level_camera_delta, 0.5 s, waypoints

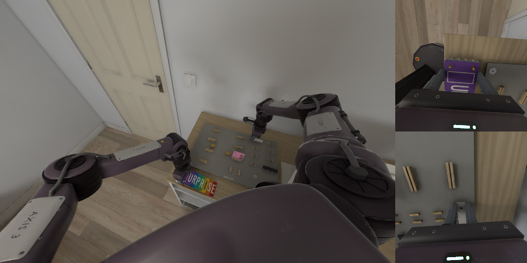R 369 726 518, 0 100 0, 34 0 94, 19. L -75 706 259, -1 100 0, 37 0 93, 78. Base. Head -26 52. Camera 753, 0 79 62, 100 0 0

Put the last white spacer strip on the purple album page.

R499479500500500500481 L501500499500500500518 B500500500
